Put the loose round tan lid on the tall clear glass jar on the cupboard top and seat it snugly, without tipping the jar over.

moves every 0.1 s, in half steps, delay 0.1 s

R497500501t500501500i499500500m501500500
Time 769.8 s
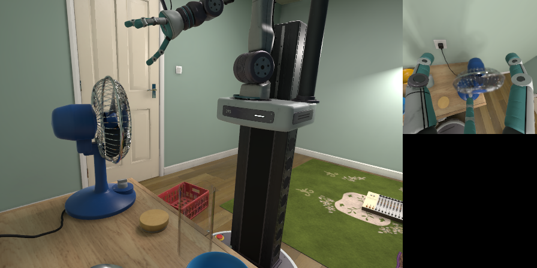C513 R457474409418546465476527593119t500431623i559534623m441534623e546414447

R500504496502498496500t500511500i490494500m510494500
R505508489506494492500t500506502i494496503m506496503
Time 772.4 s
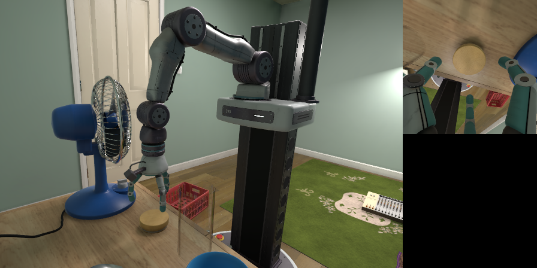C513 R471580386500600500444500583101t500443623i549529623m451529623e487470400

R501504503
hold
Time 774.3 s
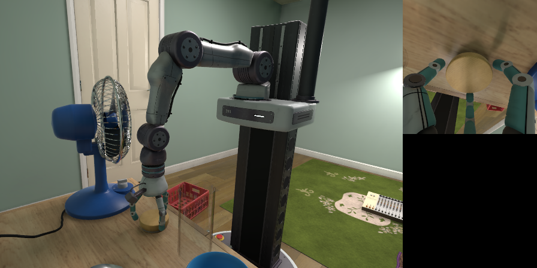C513 R471593386500600500443500582083t500449623i540523623m460523623e486482398

Rt500504500i495497500m505497500
R501502503t500504500i500500501m500500501
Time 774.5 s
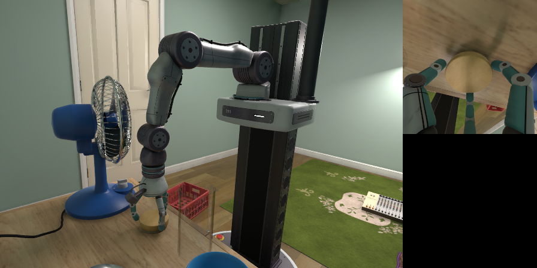C513 R471593386500600500443500582078t500452623i538522623m462522623e486482398

R499502502t500505500i492495500m508496500
Rt500517498i477487495m523487495
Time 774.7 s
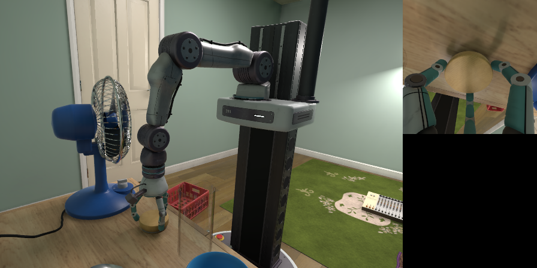C513 R471593386500600500443500582077t500453623i538522623m462522623e486482398

Rt500528495i464479487m536480487
Rt500531493i462478484m538478484
hold
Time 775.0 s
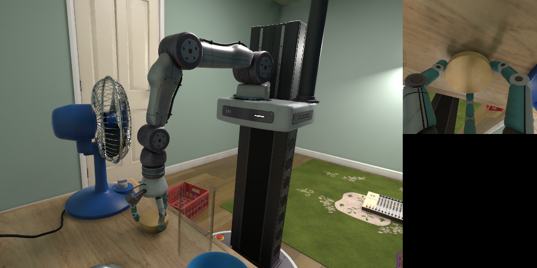C513 R471594386500600500443500582073t500454623i537521623m464521623e486483398

hold
R502490501m536479485
R502476501
R499454502
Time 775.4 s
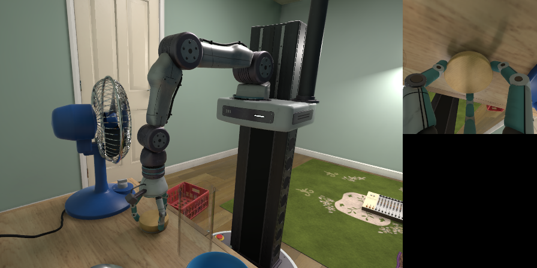C513 R471593386500600500443500582073t500454623i537521623m464521623e486481398

R499432502
R500408500
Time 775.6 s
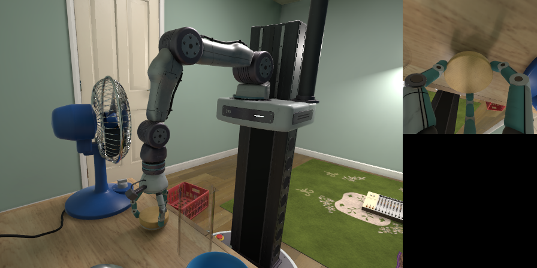C513 R471588386500600500443500582073t500454623i537521623m464521623e487475399

R503392499
R505384498500498500500
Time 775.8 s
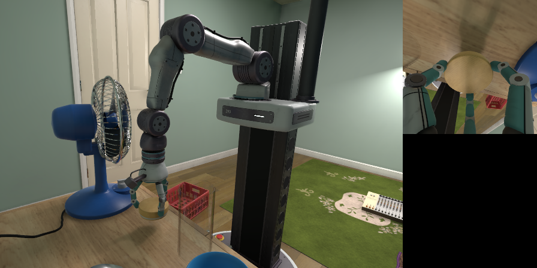C513 R471578386500600500443500582073t500454623i537521623m464521623e489465400

R512382495500496500500
R520384487501492498500
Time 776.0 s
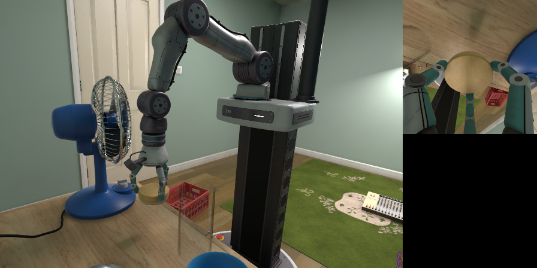C513 R471566385500600500442500582073t500454623i537521623m464521623e492455402

R528390480501490498500
R542402465501482498500
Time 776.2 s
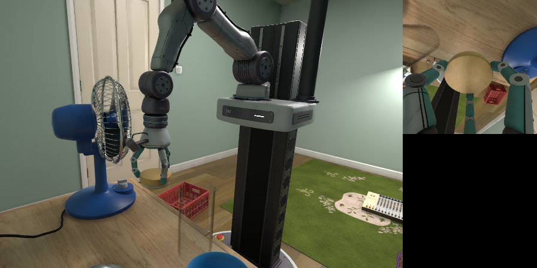C513 R474555384500600500440500580073t500454623i537521623m464521623e497447404

R557418452500476500500
R575450439500470500500
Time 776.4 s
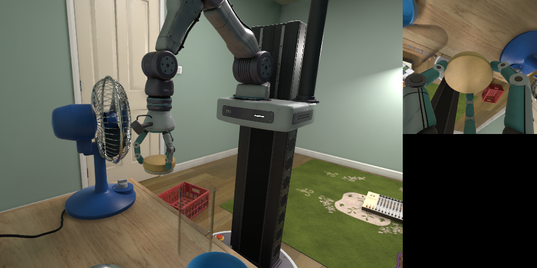C513 R478545379500600500435500576073t500454623i537521623m464521623e504441404

R584478434500468500500
R579498434501468498500
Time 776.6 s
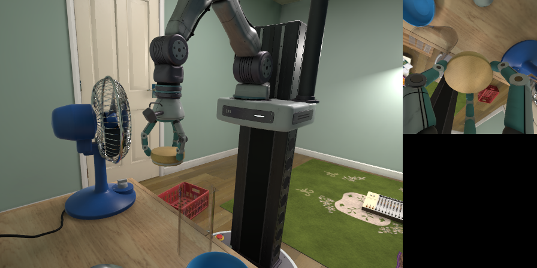C513 R486541373500600500427500569073t500454623i537521623m464521623e510439400

R569504443501472498500
R550512458500480500500
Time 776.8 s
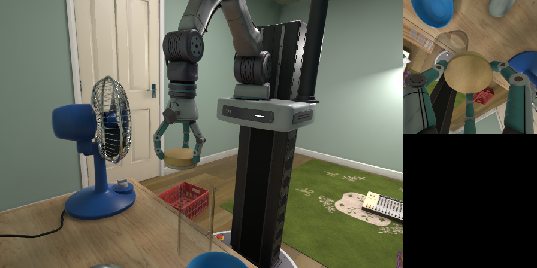C513 R493541366500600500420500560073t500454623i537521623m464521623e514440397

R535514475500486500500
R517516488
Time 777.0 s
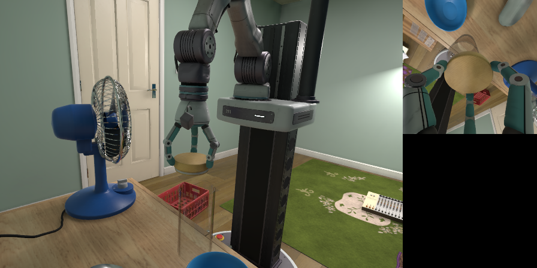C513 R498542362500600500417500555073t500454623i537521623m464521623e516441394

R506514496
R499512502
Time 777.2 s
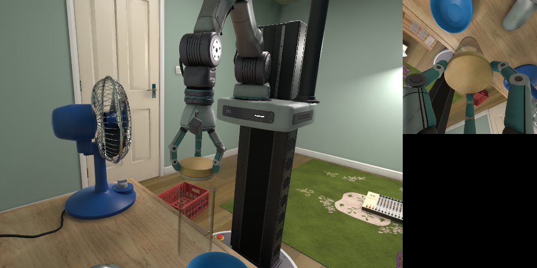C513 R499544361500600501415500553073t500454623i537521623m464521623e516443393

R498508504
R499506502
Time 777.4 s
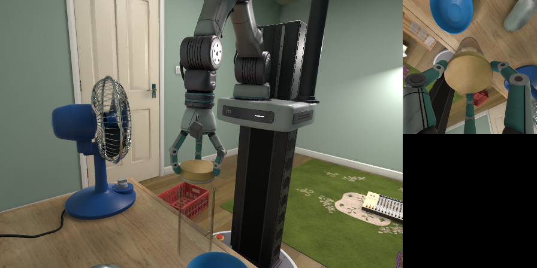C513 R499545361500600501415500553073t500454623i537521623m464521623e516443393

R499504502
hold
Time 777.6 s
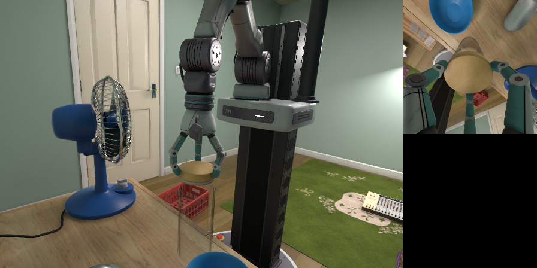C513 R499545361500600501415500553073t500454623i537521623m464521623e516444392

hold
hold
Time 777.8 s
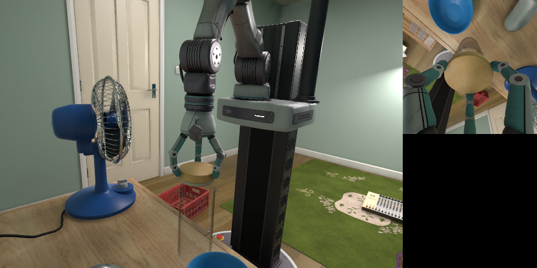C513 R499546361500600501415500553073t500454623i537521623m464521623e516444392

R500506504
R501512507
R501520507
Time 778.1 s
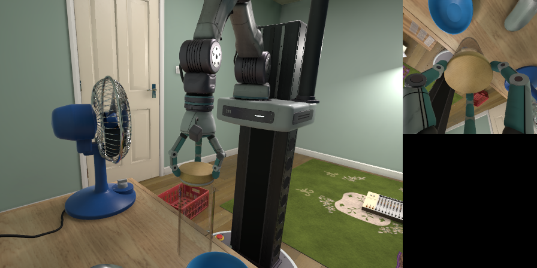C513 R499547361500600501415500553073t500454623i537521623m464521623e515444392

R501524507
R500524504
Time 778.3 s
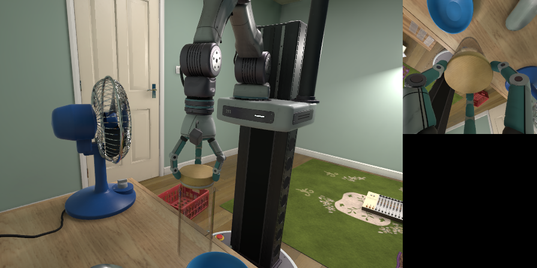C513 R500549361500600501415500553073t500454623i537521623m464521623e515446391

R499520502
R499518502
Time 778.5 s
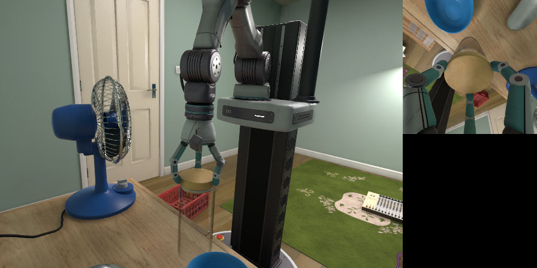C513 R500551362500600501415500553073t500454623i537521623m464521623e514447390

R499518502
R501518503
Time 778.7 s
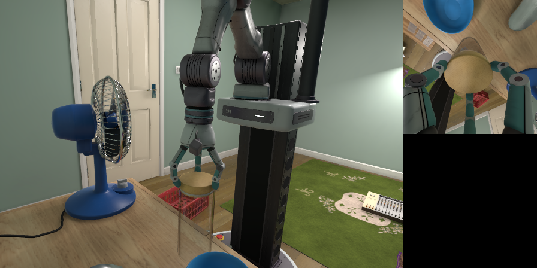C513 R499553362500600501415500553073t500454623i537521623m464521623e514449389

R499518502
R499522502
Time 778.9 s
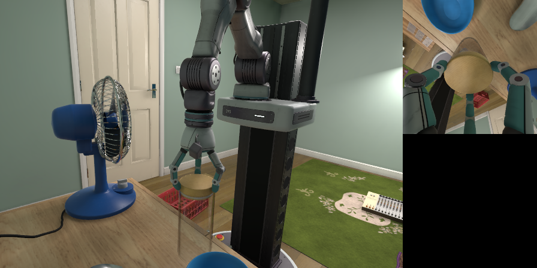C513 R500554362500600500415500553073t500454623i537521623m464521623e514449389

R499524502500500500500
R500524500
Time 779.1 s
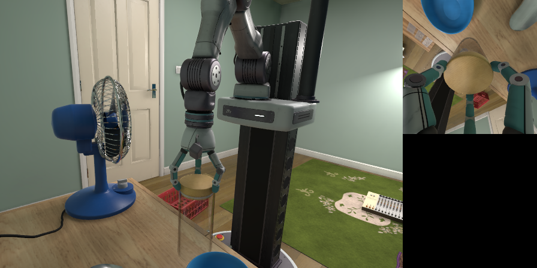C513 R500554362500600500415500553073t500454622i537521623m464521622e514449389

hold
hold
